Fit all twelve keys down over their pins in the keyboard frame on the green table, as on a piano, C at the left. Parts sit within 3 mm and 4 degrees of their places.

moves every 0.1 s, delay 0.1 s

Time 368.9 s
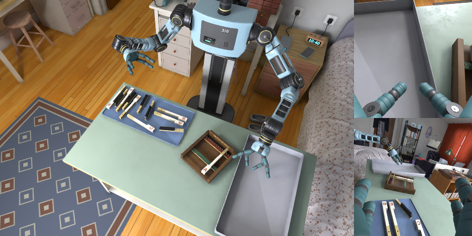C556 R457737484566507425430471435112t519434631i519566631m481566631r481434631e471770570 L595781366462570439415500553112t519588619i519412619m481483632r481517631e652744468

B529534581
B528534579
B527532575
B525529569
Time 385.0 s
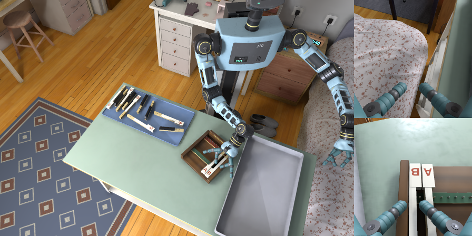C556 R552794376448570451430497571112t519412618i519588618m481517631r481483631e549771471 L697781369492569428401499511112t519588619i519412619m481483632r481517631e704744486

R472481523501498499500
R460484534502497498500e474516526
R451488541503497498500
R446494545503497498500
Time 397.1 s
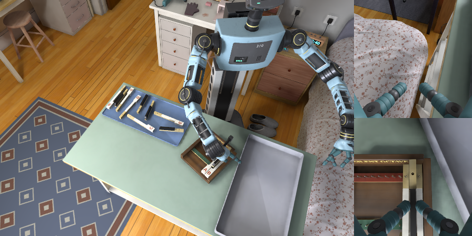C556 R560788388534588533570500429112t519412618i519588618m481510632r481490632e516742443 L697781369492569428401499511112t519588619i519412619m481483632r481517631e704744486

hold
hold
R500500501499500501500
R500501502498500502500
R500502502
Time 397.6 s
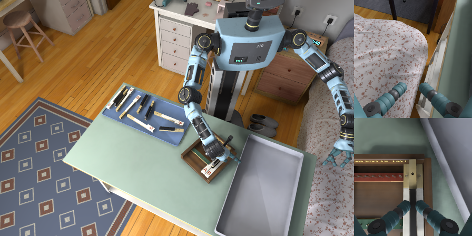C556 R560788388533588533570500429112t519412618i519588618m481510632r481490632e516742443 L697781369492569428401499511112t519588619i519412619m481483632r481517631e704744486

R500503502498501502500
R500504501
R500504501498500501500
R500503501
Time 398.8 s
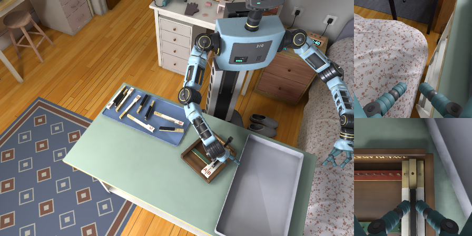C556 R560793388532590531570500429112t519412618i519588618m481510632r481490632e516744444 L697781369492569428401499511112t519588619i519412619m481483632r481517631e704744486

R499507501
R499505502
hold
hold
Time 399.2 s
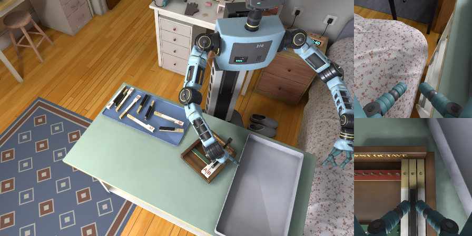C556 R560795388532589531570500429112t519412618i519588618m481510632r481490632e517744444 L697781369492569428401499511112t519588619i519412619m481483632r481517631e704744486

hold
Rm500507500r500493500
Rm500509499r500491499
hold
Rm500507500r500493500
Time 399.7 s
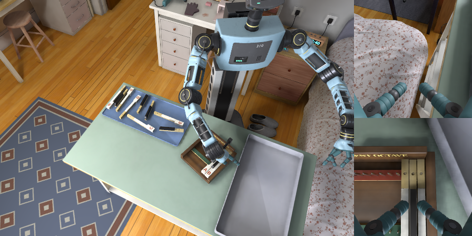C556 R560795388532589531570499429112t519412618i519588618m481516631r481484631e517745444 L697781369492569428401499511112t519588619i519412619m481483632r481517631e704744486

Rm500501500r500499500
Rm500499500r500502500
Rm500498500
Rm500498500
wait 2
R498494503500501499500
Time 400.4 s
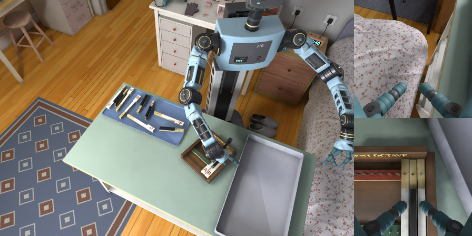C556 R560795388532590531570500429112t519412618i519588618m481517631r481483631e517745444 L697781369492569428401499511112t519588619i519412619m481483632r481517631e704744486

R495488506500503499500
R485483515501508498500
R474482526501513496500
R462485537501519495500
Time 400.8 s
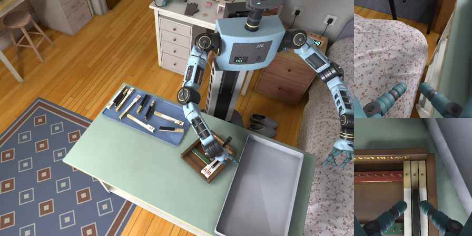C556 R559793390534589530568499427112t519412618i519588618m481517631r481483631e514745446 L697781369492569428401499511112t519588619i519412619m481483632r481517631e704744486

R455489545501522494500
R452494548502524493500
R451497549502524493500
R451498549502524493500
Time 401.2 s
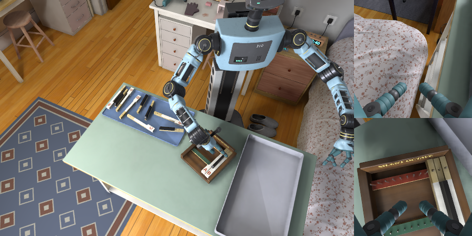C556 R546789402545587521549496413112t519412618i519588618m481517631r481483631e494751461 L697781369492569428401499511112t519588619i519412619m481483632r481517631e704744486

R451499549502524493500e445475573
R452499549502524493500e451465573
R455498548502523493500e467474574
R456498547502523493500e486491576
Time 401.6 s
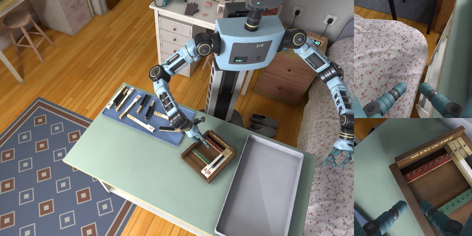C556 R530788417556583508523494403112t519412618i519588618m481517631r481483631e475745485 L697781369492569428401499511112t519588619i519412619m481483632r481517631e704744486

R454498548502523493500e504508579
R451499549502524494500
R448500550502525494500
R448502550503525495500
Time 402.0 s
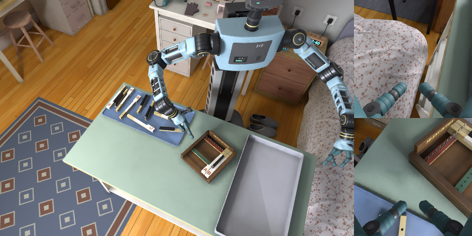C556 R516787431563577494497495400112t519412618i519588618m481517631r481483631e473745511 L697781369492569428401499511112t519588619i519412619m481483632r481517631e704744485

R449505549503525494500
R454511545502522495500
R461516539502519496500e534512536
R473519528501513497500e527513521
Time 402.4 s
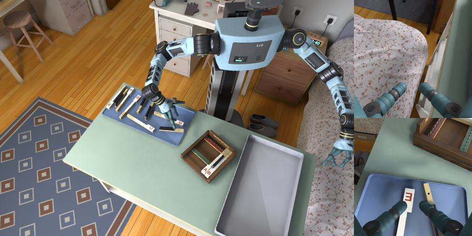C556 R500788446564573478470498405112t519412618i519588618m481517631r481483631e483749532 L697781369492569428401500511112t519588619i519412619m481483632r481517631e704744485

R485518517501508498500e518511510
R493513508e509506504
hold
hold
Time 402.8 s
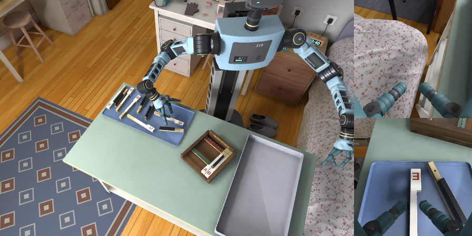C556 R493794453564571471459500409112t519412618i519588618m481517631r481483631e490752538 L697781369492569428401500511112t519588619i519412619m481483632r481517631e704744485

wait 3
R500500501
R501500500
hold
hold
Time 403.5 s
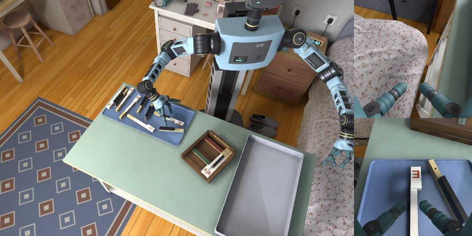C556 R493795453563572471458500409112t519412618i519588618m481517631r481483631e491752538 L697781369492569428401500511112t519588619i519412619m481483632r481517631e704744485

hold
R500505501
R500510500
R501515500
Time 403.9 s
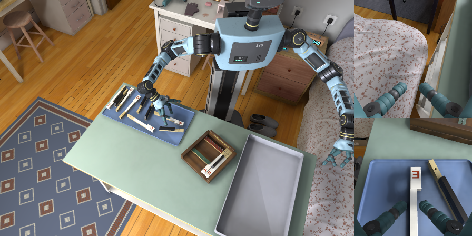C556 R493795453563572471458500409112t519412618i519588618m481517631r481483631e491752538 L697781369492569428401500511112t519588619i519412619m481483632r481517631e704744485

R501518500
R501517500
R500515500
R500511501
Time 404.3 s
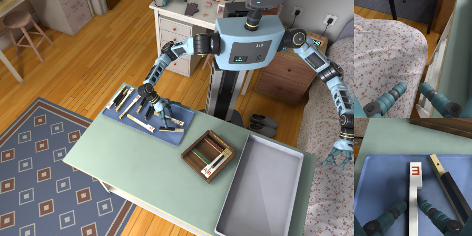C556 R493801452564572471458500409112t519412618i519588618m481517631r481483631e491754537 L697781369492569428401500511112t519588619i519412619m481483632r481517631e704744485

R500507501
hold
hold
hold
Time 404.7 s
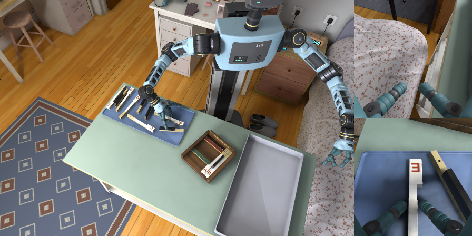C556 R493803452563572471458500409112t519412618i519588618m481517631r481483631e492754536 L697781369492569428401500511112t519588619i519412619m481483632r481517631e704744485

R500500501m500492500r500507500
Rm500488498r500512498
hold
Rm500487496r500514496
Rm500485494r500514495
hold
Rm500485494
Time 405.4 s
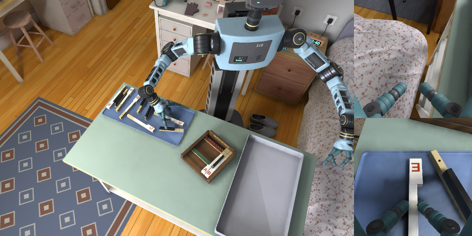C556 R493803452563572471458500409112t519412618i519588618m481512632r481488632e492754536 L697781369492569428401500511112t519588619i519412619m481483632r481517631e704744485

hold
Rr500514495
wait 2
R500494501
R500486500
R502471498500502500500
R504460494500504500500
R511458484500511500500
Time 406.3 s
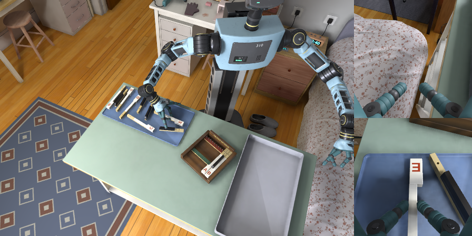C556 R493800452563572471458500409112t519412618i519588618m481512632r481488632e491754537 L697781369492569428401500511112t519588619i519412619m481483632r481517631e704744485

R518464474500517500500
R522475467499522500500
R523485464499524500500
R523493464499525499500
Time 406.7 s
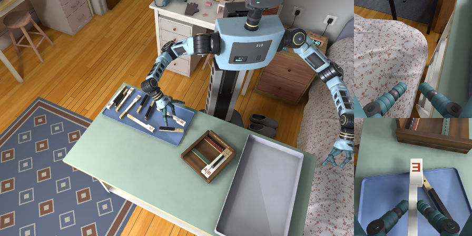C556 R498788445557573462444500417112t519412618i519588618m481512632r481488632e492754538 L697781369492569428401500511112t519588619i519412619m481483632r481517631e704744485

R522497464499526499500
R521499465499526499500
R520499466499526500500
R520499467499525500500
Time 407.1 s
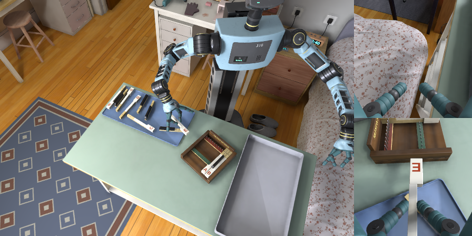C556 R505786433545572447423500436112t519412618i519588618m481512632r481488632e495757536 L697781369492569428401500511112t519588619i519412619m481483632r481517631e704744485

R519499468499525500500
R519499468499525500500
R518499469499526500500
R518499471499526500500
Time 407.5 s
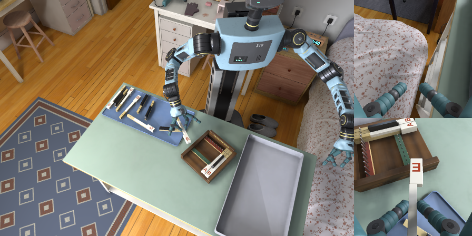C556 R511786422528572437409500459112t519412618i519588618m481512632r481488632e498763531 L697781369492569428401500511112t519588619i519412619m481483632r481517631e704744485

R517499472499526500500
R517498473499525500500
R517499474499525500500
R517499476500525500500e531521464
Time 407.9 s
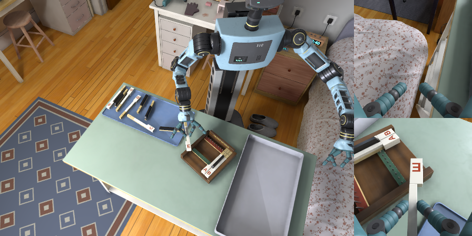C556 R516786412509572431401500487112t519412618i519588618m481512632r481487632e505771522 L697781369492569428401500511112t519588619i519412619m481483632r481517631e704744485

R517499477500525500500
R517499478500525500500
R517498479499525501500
R518499481500525501500
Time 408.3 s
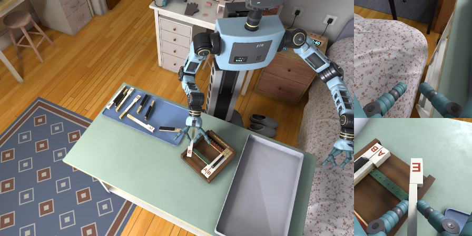C556 R521786404489572432401500516112t519412618i519588618m481512632r481487632e516777511 L697781369492569428401500511112t519588619i519412619m481483632r481517631e704744485

R518499482500525501500
R518499483500525500500
R518499484499525500500e534499466
R518500486499523500500
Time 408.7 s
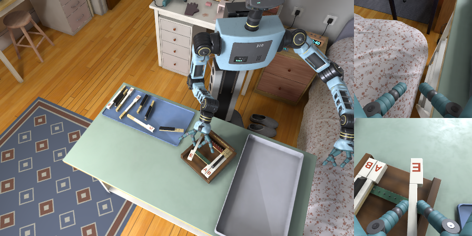C556 R527786397470572438410499543112t519412618i519588618m481512632r481487632e529780500 L697781369492569428401500511112t519588619i519412619m481483632r481517631e704744485

R518502489499521500500
R516505492500518500500
R514508495500515500500
R510509498500510500500
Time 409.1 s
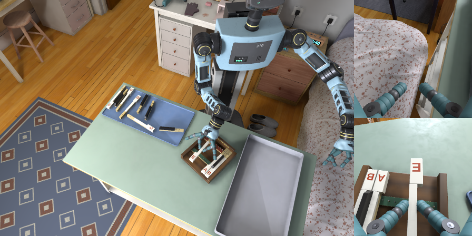C556 R532787393455572446423500564112t519412618i519588618m481512632r481487632e539779491 L697781369492569428401500511112t519588619i519412619m481483632r481517631e704744486

R507509500500506500500
R504507502
hold
hold
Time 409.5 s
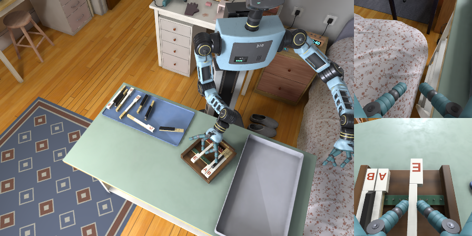C556 R535790393450572451430499571112t519412618i519588618m481512632r481487632e543778489 L697781369492569428401499511112t519588619i519412619m481483632r481517631e704744486

R499500501
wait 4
R498499501
hold
hold
R499500502499498500500
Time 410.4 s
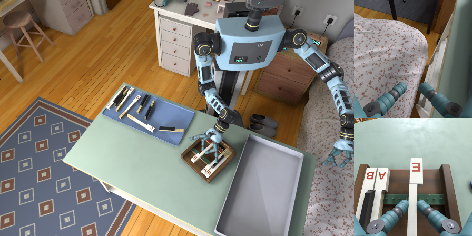C556 R535790393450572451430499571112t519412618i519588618m481512632r481487632e543778489 L697781369492569428401499511112t519588619i519412619m481483632r481517631e704744486

R500500503498497501500
R500500503497497502500
R500500503496498503500
R499502502497499503500
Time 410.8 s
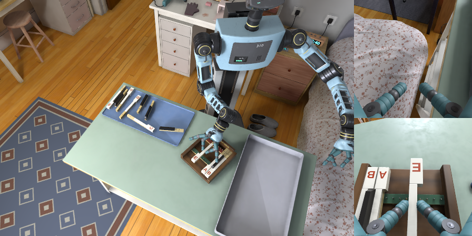C556 R536790393451570448428500569112t519412618i519588618m481512632r481487632e542778490 L697781369492569428401499511112t519588619i519412619m481483632r481517631e704744486

R500504501497500502500
R499505501
R499505501
R499506501500500500500
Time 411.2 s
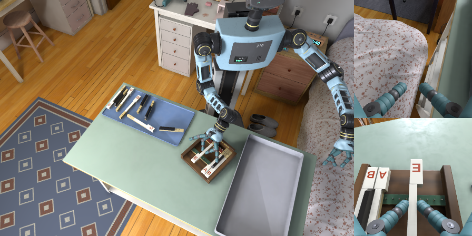C556 R536792393449567446428500569112t519412618i519588618m481512632r481487632e541779492 L697781369492569428401499511112t519588619i519412619m481483632r481517631e704744486

R499507501
R499508501
R499509501501500499500
R499509501
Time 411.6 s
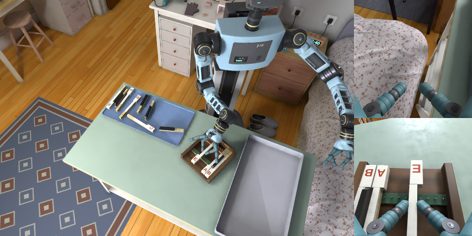C556 R536794393449567446428500569112t519412618i519588618m481512632r481487632e541779493 L697781369492569428401499511112t519588619i519412619m481483632r481517631e704744486

R499509501501500498500
R499508501
R499508500501500499500
hold
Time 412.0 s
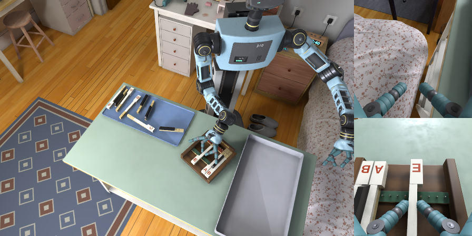C556 R536797393450569447428500569112t519412618i519588618m481512632r481487632e541779493 L697781369492569428401499511112t519588619i519412619m481483632r481517631e704744486

hold
R498501501
hold
hold
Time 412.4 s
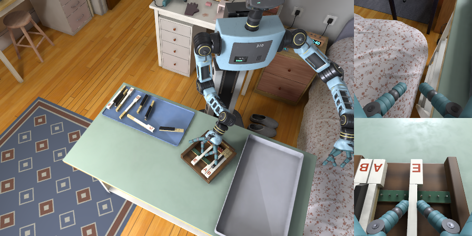C556 R536798393450569448428500569112t519412618i519588618m481512632r481487632e541779493 L697781369492569428401499511112t519588619i519412619m481483632r481517631e704744486

hold
Rm500505500r500496500
Rm500510500r500494500
Rm500509499r500492500
Rm500506500r500495500
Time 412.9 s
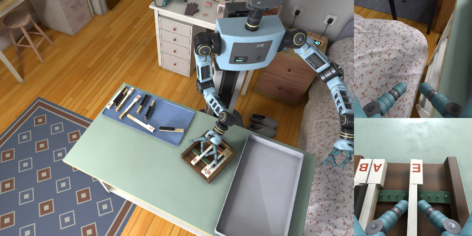C556 R535798393450569448428500569112t519412618i519588618m481515632r481485632e541779493 L697781369492569428401499511112t519588619i519412619m481483632r481517631e704744486

Rm500500499r500500499
Rm500497500
Rr500503499
hold
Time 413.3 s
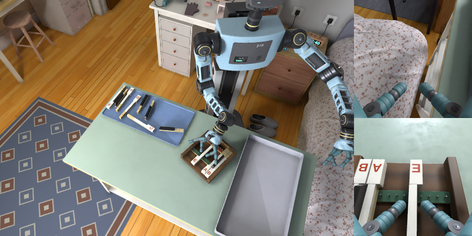C556 R535798393450569448428500569112t519412618i519588618m481519631r481482632e541779493 L697781369492569428401499511112t519588619i519412619m481483632r481517631e704744485

hold
R498493502e497500497
R496487504
R486478511500499499500
R475473520500498499500
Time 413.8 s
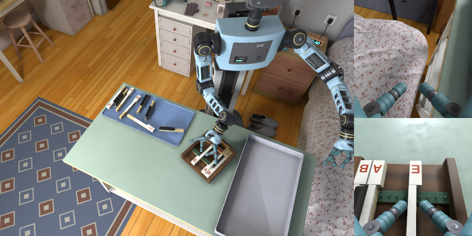C556 R535797394450569448428500569112t519412618i519588618m481517631r481483631e540779493 L697781369492569428401499511112t519588619i519412619m481483632r481517631e704744486

R461475531
R451481539500497500500
R444489544501497500500e468501542
R441495546501497500500e466497548
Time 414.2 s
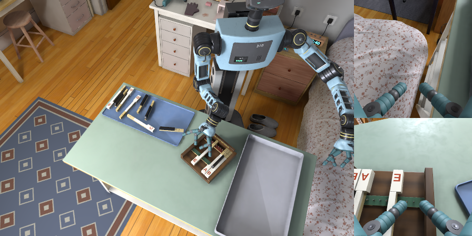C556 R525789402452570447426501567112t519412618i519588618m481517631r481483631e536780500 L697781369492569428401499511112t519588619i519412619m481483632r481517631e704744486

R440498546501498500500e467492551
R440499546501498501500e470487553
R440499544501497501500e473483552
R439499542501497501500e475480549
